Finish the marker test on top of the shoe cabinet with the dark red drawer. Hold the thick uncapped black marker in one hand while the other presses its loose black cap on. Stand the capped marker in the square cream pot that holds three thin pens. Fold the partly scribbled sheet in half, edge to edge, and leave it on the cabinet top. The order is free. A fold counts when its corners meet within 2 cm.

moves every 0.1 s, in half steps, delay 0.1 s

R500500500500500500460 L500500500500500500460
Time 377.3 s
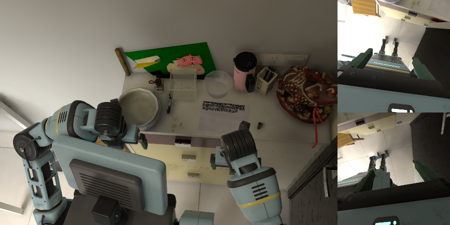C564 R516760321500600499599500488110e533734252 L431758343500600500599500489110e361736342

R502506504502500500460e510506505 L502506506502500500460
R507514512504502498460e525516513 L505518516504500500460
R515528529506504498461e541526524 L512534535506500502460
R522542543510504499500e546534530 L519552553508500502460
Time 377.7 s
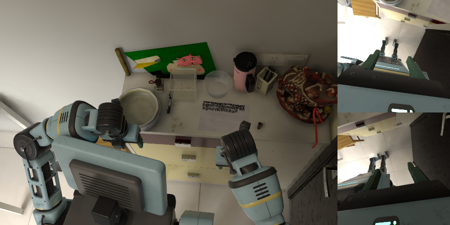C564 R517762323501600501599499487067e536735253 L431760346500600502599500489068e361737342

R527554555512506497500 L525566567510502505472
R531562562514508497500 L524572571512502505500
R531562564516508497500 L524572571514500503500
R533564564518506497500 L524572573514500503500
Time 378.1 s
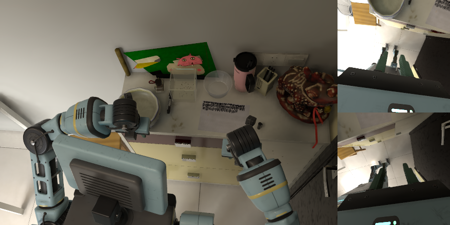C564 R523774335503599510598498483050e544741259 L436775360497600509599504489032e365742348

R533564566518506495500 L524574573514502505500e525526519
R533564566518508495500 L526574573514502505500
R533564566516508497500 L526572573514500503500
R533564566516508497500 L524574573514500503500
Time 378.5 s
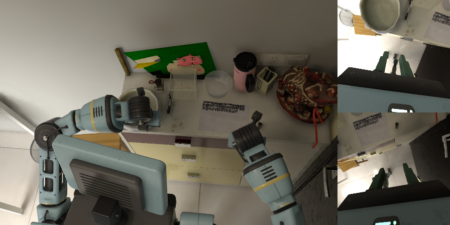C564 R529788349507597523597498477050e549746264 L441791376493598519599509488032e370749353

R533566566516508495500 L524574575514500503500
R533564566518508495500 L526574575514502503500
R535564566518508495500 L526572573514502503500
R535564564518506497500 L526572573514500503500
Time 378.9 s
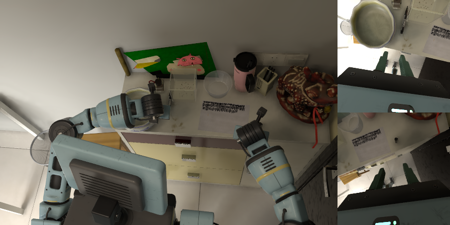C564 R536802363512593534596498471050e553750270 L446807393491595529599513489032e377758357

R533564564516506497500 L524572571514500503500
R533562566516508495500 L523572567512500503500
R531562562516508495500 L517572559510500503500
R527564555514506497500 L510570547
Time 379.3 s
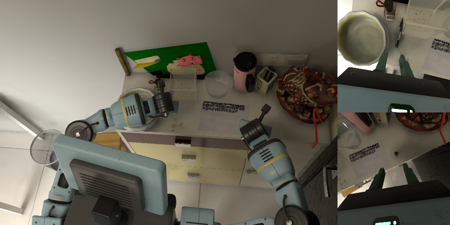C564 R543816377517589543594499466050e554753279 L451823408488592537598517490032e385768359

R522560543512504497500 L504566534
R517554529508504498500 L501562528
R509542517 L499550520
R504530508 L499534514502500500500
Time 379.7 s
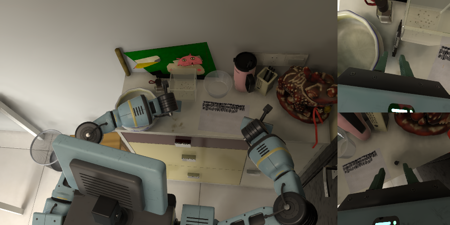C564 R547829385519585549593500463050e555756287 L452837415487592538598518490032e389778361

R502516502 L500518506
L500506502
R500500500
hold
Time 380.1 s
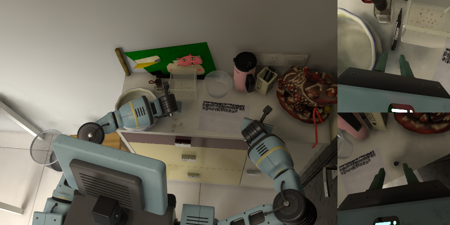C564 R548832386519585549593500463050e555757289 L452840416487591539598518490032e390781362

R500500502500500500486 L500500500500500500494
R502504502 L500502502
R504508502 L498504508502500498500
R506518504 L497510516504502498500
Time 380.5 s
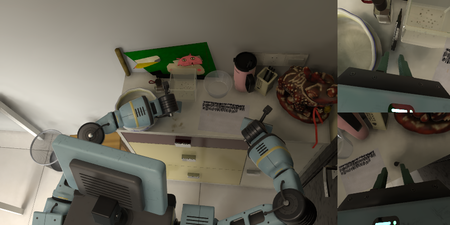C564 R548833386519585549593500463036e555757289 L452841417487591539598518490026e390781362

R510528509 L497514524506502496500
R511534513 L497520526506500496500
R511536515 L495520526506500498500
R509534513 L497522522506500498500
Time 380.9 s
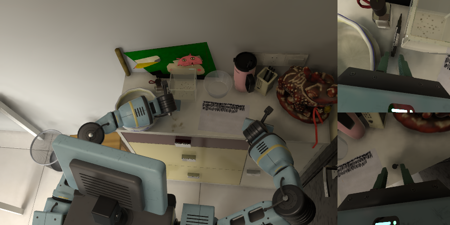C564 R550839388519585549593500463036e555759292 L451844422490590543598516490026e389783363

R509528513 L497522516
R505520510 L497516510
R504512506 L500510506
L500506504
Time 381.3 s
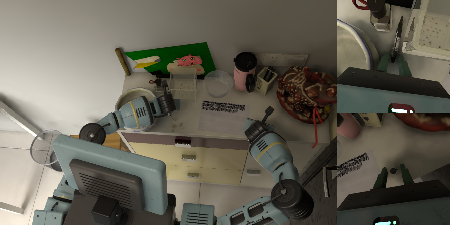C564 R552844391519585549593500463036e555761297 L450848425490589545598516491026e389786363

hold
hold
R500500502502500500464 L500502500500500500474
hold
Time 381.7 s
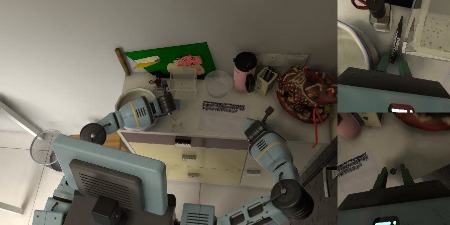C564 R552845391519585549593500463036e555761297 L450848425490589545598515491026e390786363

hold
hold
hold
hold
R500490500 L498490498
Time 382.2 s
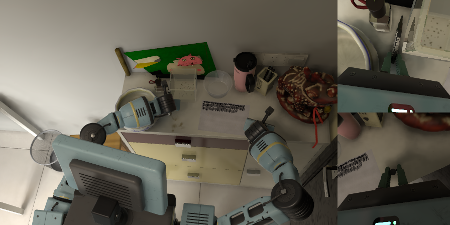C564 R552845391519585550593500463018e555762297 L450849425490589545598515491015e390786363

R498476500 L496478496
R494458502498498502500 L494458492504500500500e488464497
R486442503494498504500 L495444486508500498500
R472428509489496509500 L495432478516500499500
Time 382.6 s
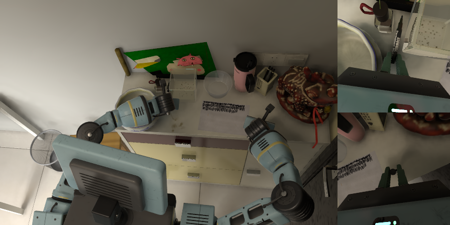C564 R551838391518585549593501464018e555760295 L449842424490588547598516491015e388783363

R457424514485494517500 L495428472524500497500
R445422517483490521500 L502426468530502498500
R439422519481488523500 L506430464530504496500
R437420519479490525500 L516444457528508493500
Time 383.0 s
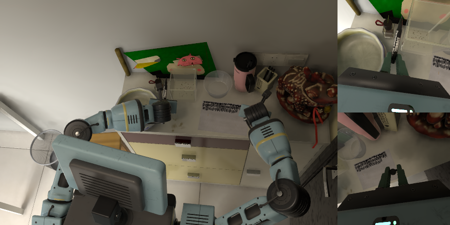C564 R541821394505592539595509469018e552755297 L449826417493577563599515493015e382769361

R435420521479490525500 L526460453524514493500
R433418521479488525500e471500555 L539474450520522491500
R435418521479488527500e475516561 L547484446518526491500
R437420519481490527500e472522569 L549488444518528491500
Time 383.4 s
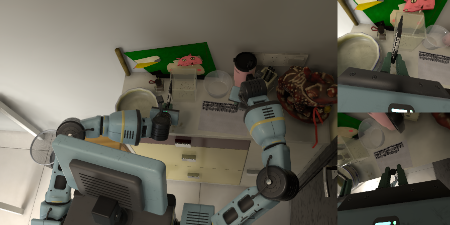C564 R527803398484596524594522474018e545753307 L456818407506565576598511483015e380760357

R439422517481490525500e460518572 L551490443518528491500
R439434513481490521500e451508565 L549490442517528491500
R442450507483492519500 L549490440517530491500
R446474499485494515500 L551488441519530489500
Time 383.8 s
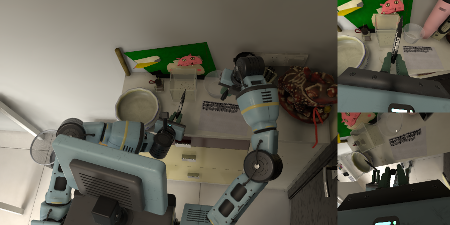C564 R513788402466594508591535477018e537756322 L467816394526553580593509464015e382757355

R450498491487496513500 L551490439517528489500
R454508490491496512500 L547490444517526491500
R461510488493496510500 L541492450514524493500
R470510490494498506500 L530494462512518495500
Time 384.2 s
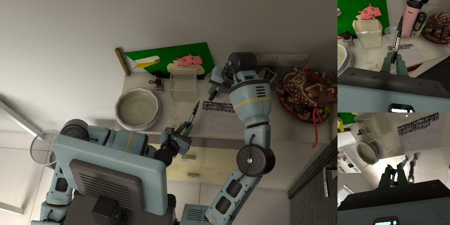C564 R503787400457590499588541477018e532757326 L478814382546540579584508446015e385756353

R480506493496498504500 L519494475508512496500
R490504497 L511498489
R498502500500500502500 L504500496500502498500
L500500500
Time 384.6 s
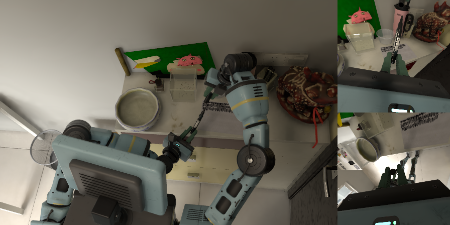C564 R499788399455589496587543477018e532757327 L482813377553536577580509441015e387756353

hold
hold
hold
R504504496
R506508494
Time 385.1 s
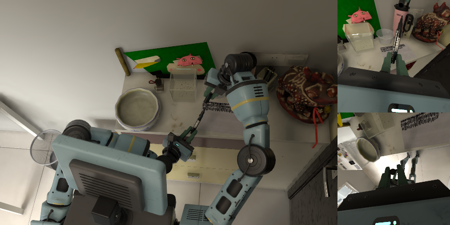C564 R499788399455589496587543476018e532757326 L481813377553535577580509441015e387757353

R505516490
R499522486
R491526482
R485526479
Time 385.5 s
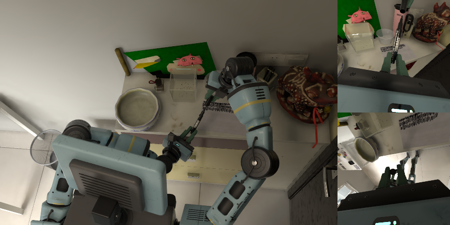C564 R500791397455589496587543477018e536758324 L481813377553535577580509441015e387757353

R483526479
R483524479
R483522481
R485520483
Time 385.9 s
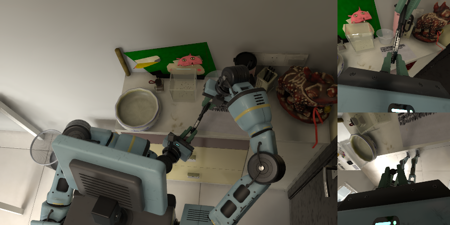C564 R496797392455589496587543477018e540759320 L481813377553535577580509440015e387757353

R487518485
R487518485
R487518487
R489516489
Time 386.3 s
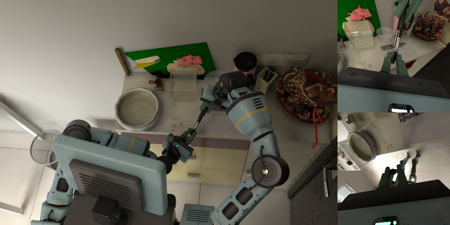C564 R494800390455589498587543477018e542759318 L481814376553537576580509440015e387757353

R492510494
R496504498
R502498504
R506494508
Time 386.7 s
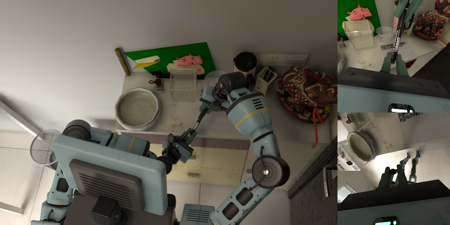C564 R494800390455589498587543477018e542759318 L481814376553538576580509440015e387757353

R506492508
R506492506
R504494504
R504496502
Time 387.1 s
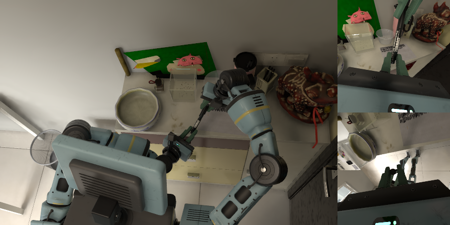C564 R495798391455589496587543477018e541759319 L482813378554535577580509440015e387757353

hold
hold
L498504498500500502535
R502498500
R500500498
